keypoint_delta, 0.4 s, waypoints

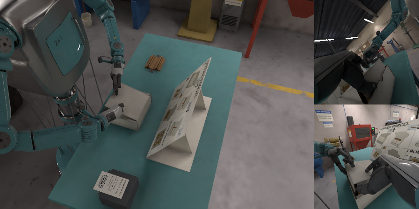R -206 955 741, -17 64 75, 94 -12 31, 31, tips 15 15 125, 16 79 126, 7 43 74. L -203 956 837, -4 73 -68, -24 65 72, 35, tips 15 -11 124, 15 -79 126, 6 -43 75. Base. Camera 1057, -1 78 62, 100 1 0

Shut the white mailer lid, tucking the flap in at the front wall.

R506516500476479504485491507t503498499i499503499m500500499 L490490500495500503506512510t498496501i500500500m500500500 B500500500
